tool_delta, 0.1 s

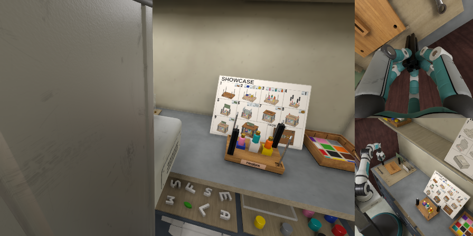R -560 363 814, -8 100 3, -96 -9 26, 21, tips 0 -21 147, 16 -4 145, 11 15 146, -9 14 146, -20 -6 147. Base. Camera 486, 3 46 89, 100 -6 0

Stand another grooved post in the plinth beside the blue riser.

R500497484500500500485t500510495i490500495m492490494r506489494l515505492
